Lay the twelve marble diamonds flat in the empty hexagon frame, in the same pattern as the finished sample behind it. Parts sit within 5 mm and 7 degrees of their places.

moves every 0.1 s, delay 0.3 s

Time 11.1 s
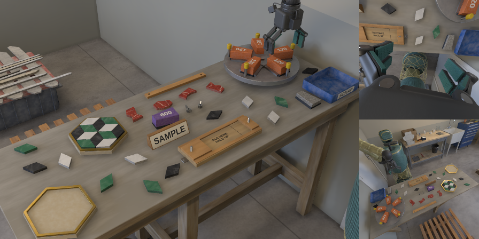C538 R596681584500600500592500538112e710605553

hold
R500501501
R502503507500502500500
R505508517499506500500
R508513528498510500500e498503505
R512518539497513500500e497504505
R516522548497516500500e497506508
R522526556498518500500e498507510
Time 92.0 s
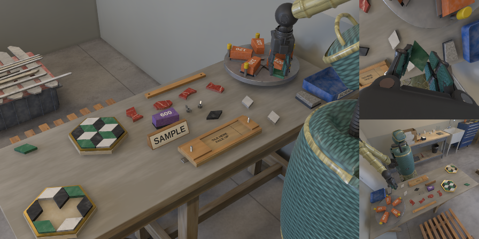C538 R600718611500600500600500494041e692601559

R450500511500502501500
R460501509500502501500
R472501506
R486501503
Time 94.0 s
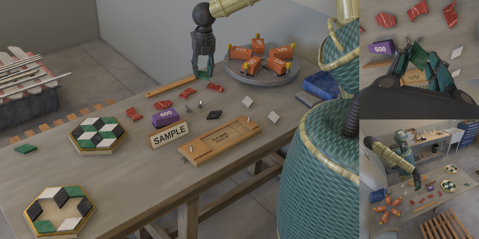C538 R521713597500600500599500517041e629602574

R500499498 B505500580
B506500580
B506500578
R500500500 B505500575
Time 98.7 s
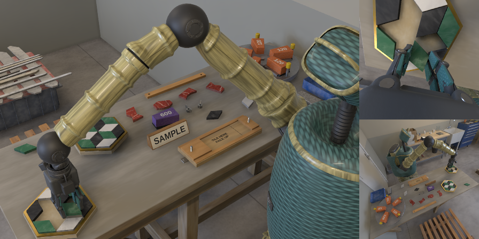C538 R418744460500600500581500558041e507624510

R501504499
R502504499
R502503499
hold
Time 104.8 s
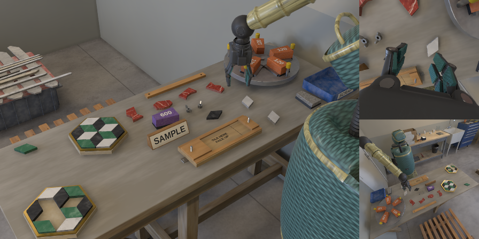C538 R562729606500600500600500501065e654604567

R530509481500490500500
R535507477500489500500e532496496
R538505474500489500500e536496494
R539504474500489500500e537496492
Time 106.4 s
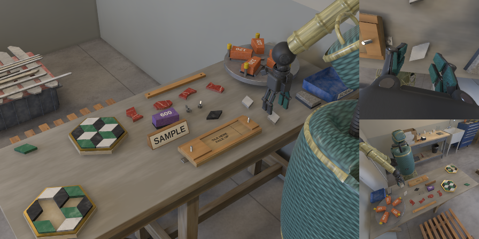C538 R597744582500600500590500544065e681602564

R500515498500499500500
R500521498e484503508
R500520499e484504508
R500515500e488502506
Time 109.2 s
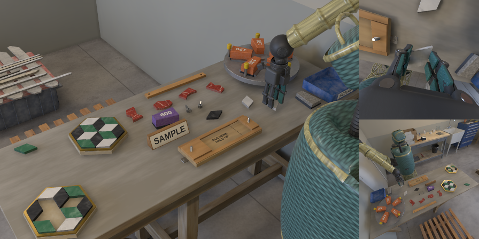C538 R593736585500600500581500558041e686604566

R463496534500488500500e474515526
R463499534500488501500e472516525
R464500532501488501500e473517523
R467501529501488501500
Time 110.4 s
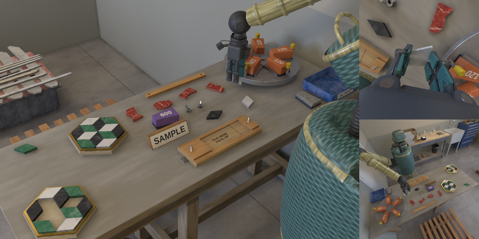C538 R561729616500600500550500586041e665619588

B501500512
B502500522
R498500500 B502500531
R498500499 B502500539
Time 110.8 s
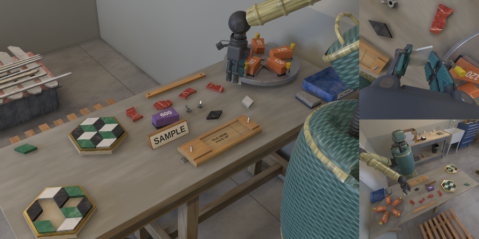C538 R559729615499600500550500587041e665619589

B503500547
B503500554
R498500500 B504500561
B505500567
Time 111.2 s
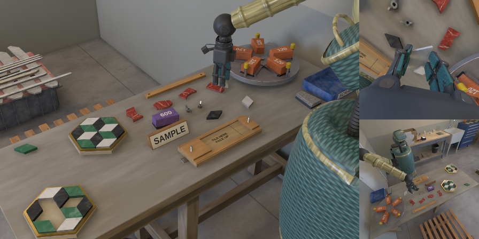C538 R540729607500600500539500592041e647619593

B505500571
R500500499 B505500575
B505500578
B505500580
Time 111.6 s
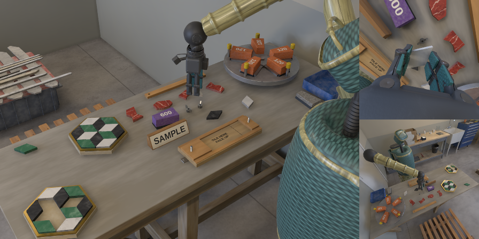C538 R510729588500600500519500598041e618619596

B505501581
R500499499 B505501580
B505500578
B506500577
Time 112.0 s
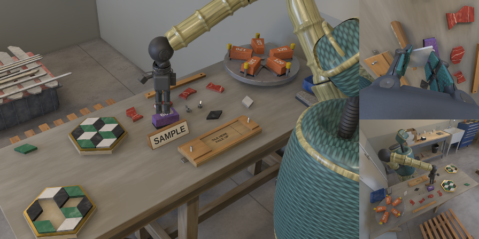C538 R484729561500600500498500600041e592619593

B505500574
B505500569
R501499500 B504500564
B504500559
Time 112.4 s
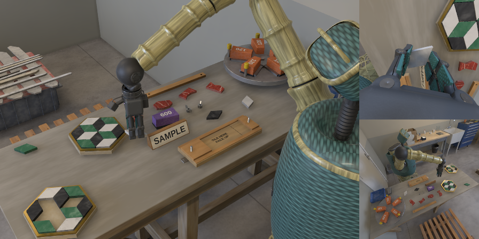C538 R459729521500600500472500596041e551619578

B504500551
B503500543
R501499501 B502500535
R501499501 B502500527
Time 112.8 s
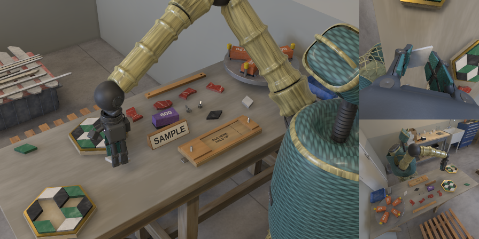C538 R450729494500600500457500590041e534619567

B502500518
R500500501 B501500509
R501499502
hold
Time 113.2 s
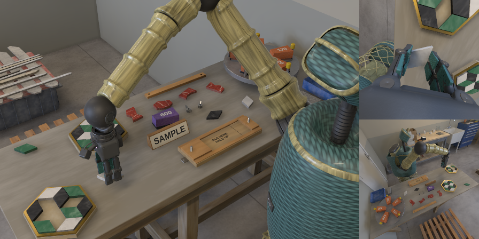C538 R447729477500600500448500585041e522619557

hold
hold
hold
R499500499
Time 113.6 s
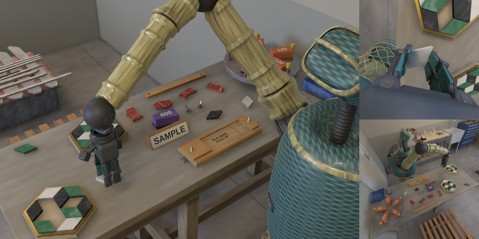C538 R447729476500600500447500585041e520619556

R492502497500496500500
R482505493500492500500
R470509488500489500500
R461509485500487500500e470523486
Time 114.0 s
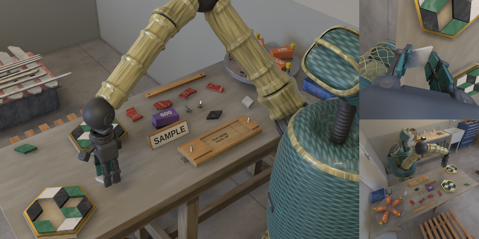C538 R446729476500600500445500584041e519620555

R455507483500486500500e467527483
R451505482500486501500e469526480
R450504481500485501500e470527477
R451504481500485501500e471528475
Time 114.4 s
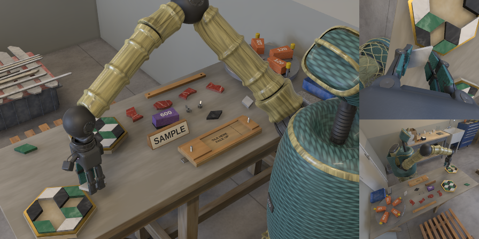C538 R432732471501600500432501574041e510626551

R454509482499486501500e473530475
R459515484499486501500e475530477
R472519489500488501500e481525484
R485519494500491502500
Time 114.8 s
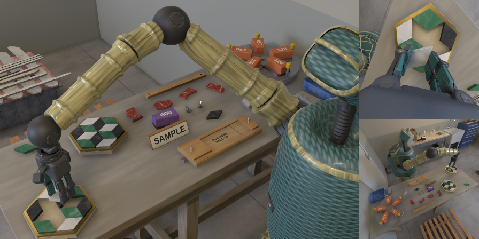C538 R410734463501600500418501557041e496639541

R495512498500495502500
R500503500500498501500
R501499500
hold
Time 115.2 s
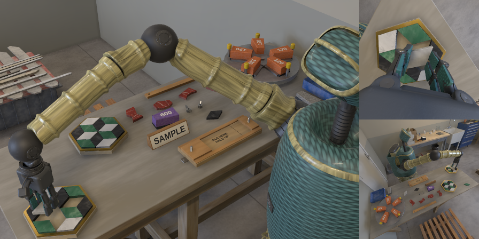C538 R400743460500600500410500543041e487650534

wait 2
R500502496
R500506494500499500500
R501507495
R501505498
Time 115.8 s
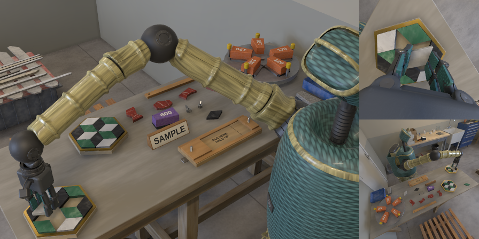C538 R400743460500600500409500542041e487650534

R500504500
R500505500
R499505499
R499504499
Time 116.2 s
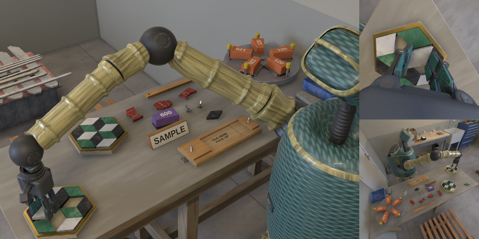C538 R400745458500600500409500541041e486651533

R499502499
hold
R500500499
hold
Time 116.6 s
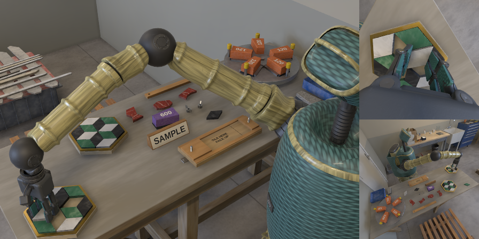C538 R399747458500600500409500541041e486652532

hold
R500499500
hold
hold
hold
R500499499
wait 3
R500500500500500500510
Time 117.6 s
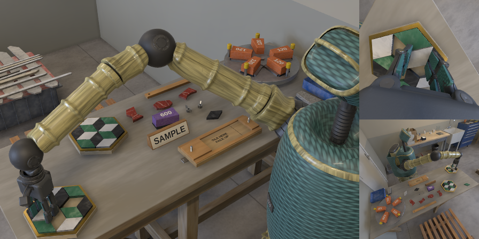C538 R399748457500600500409500541041e485653532

hold
hold
hold
R500494500
R500486501
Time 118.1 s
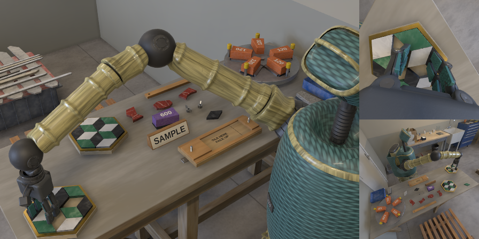C538 R399748457500600500409500541052e485653532

R496479508500501500500
R490476520500503500500e504497512
R483479532500506500513e503500517
R479487541500507499500
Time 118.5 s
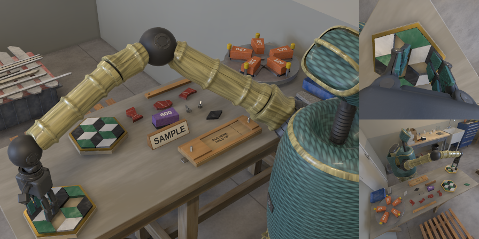C538 R399744458500600500409500541052e486651532

R477493544500507499500
R476497545500507500500
R476499545500507501500e497510516
R476500545501507500500e497513515
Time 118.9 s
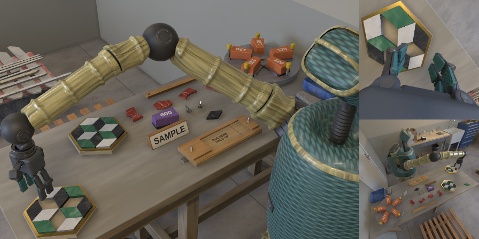C538 R391736473500600500413500549065e487651538

R476501545501507500500
R477500544500507500500
R477500545500507501500
R476500546501507501500
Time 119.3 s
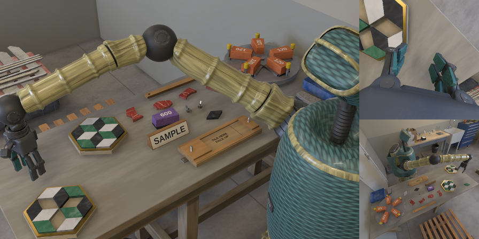C538 R381736493500600500419501558065e486655545

R476500544501507500500e494518504
R476501544501508500500e492522503
R477504544500508501500
R479509541500507501500
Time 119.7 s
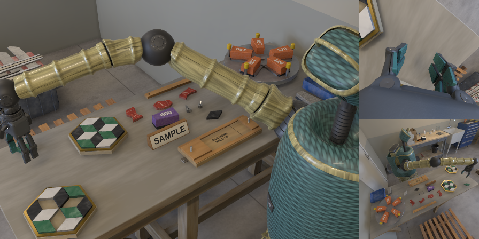C538 R369736516500600500426501568065e484663549

R483514532501506500500
R489517518501505500500
R495514508501504501500
R499506502
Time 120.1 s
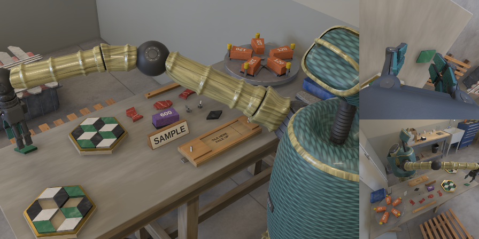C538 R361738533500600499434501575065e481671549

hold
hold
hold
hold
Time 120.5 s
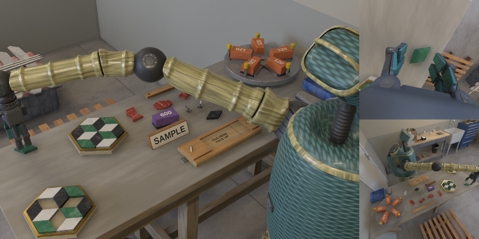C538 R359743536500600500437500578065e479677548

R504510505500504500489
R506520510500507500500
R505522509500506499500
R502518503
R500512498500500500500
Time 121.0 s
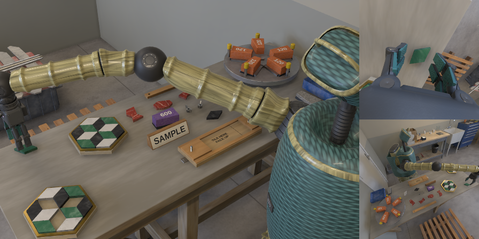C538 R360745537500600500439500579065e479676550

R500505498
hold
hold
R500500500500500500483
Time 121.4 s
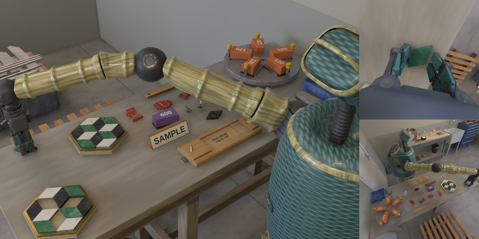C538 R361753539500600500443500582054e479679552

hold
hold
hold
R501498499
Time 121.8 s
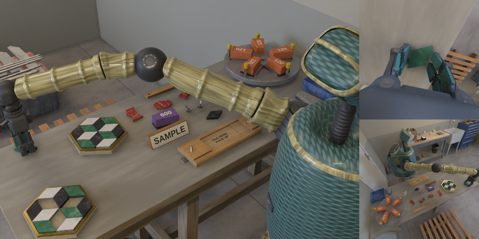C538 R361754539500600500443500582050e479679552

R501491499
R500484500
R500487499
R500495499
Re500503503
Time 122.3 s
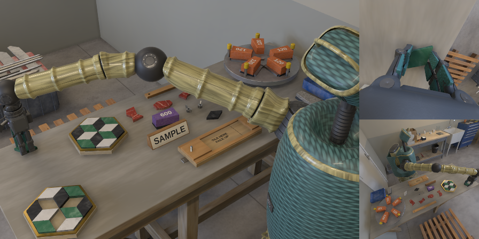C538 R361753539500600500443500582041e479678552

hold
R501499500
R501497499
R501490498500502500500
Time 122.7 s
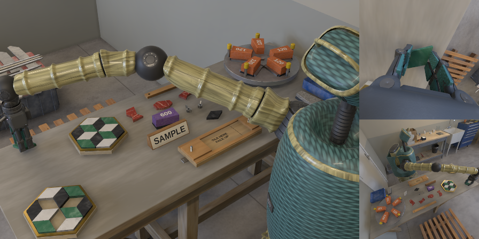C538 R361749539500600500443500582041e479678552

R503481495500504500500
R509474484500506500500
R516473472500508500500
R521478462501508500500
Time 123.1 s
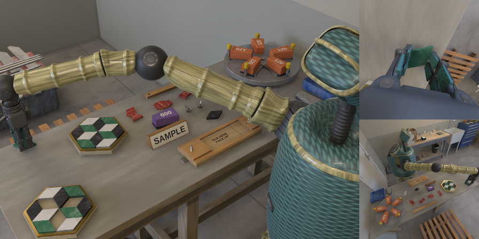C538 R361748539500600500444500583041e480677552

R524485456500508500500
R526491454500508500500e511475498
R526495455500508499500
R526498454499508499500
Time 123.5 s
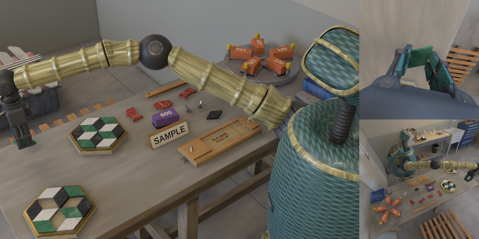C538 R367738528500600500453500588041e484665551

R526499453499508499500
R526499453500508500500
R526499454500508500500e505484485
R525500454500508500500e505486485
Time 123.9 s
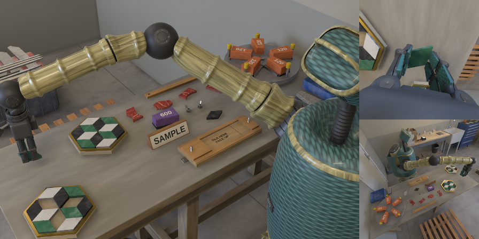C538 R378736508500600500464500593041e488654549

R525501454499508500500
R525505456499508499500
R523510460500508499500
R515515473500506500500
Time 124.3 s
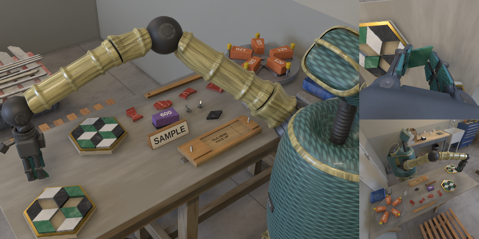C538 R390736484499600500478499598041e491645539

R508517485500505500500e497503493
R503511495e497505499
hold
hold
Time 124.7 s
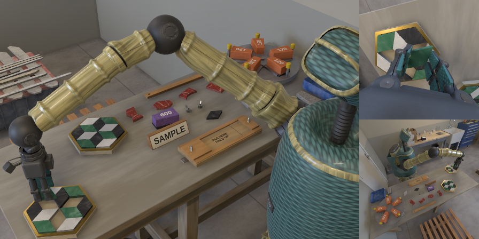C538 R398740470500600501488499599041e492642532

hold
R500504500
R500508500
R500508499500501500500
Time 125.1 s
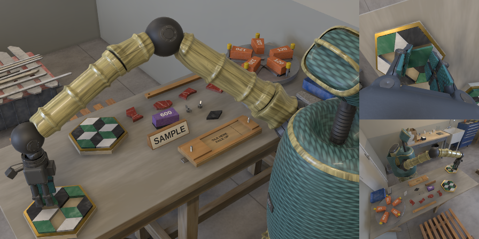C538 R398743469500600500490500600041e491643532

R500505499
R500504500
R500504500
R500503500
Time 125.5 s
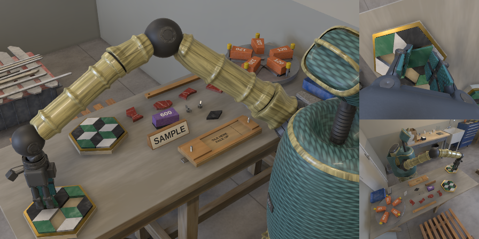C538 R398745469500600500491500600041e490644532

hold
R501500500
hold
R500500500
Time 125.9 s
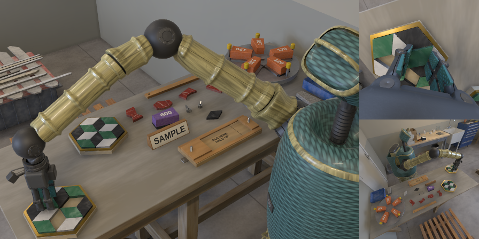C538 R398747469500600500491500600041e490645531

hold
R500500500500500500510
hold
hold
